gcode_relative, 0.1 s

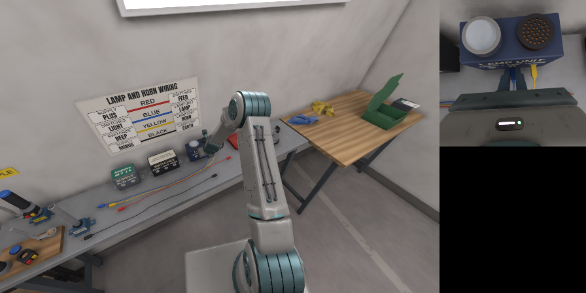R 681 87 56, 53 17 -83, 31 -95 1, 11. Camera 1 134 779, 70 -14 -70, -20 -98 0

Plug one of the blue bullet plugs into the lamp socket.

G91 G1 X2.2 Y0.3 Z0.1 A0.0 B0.0 C0.0 S0.0
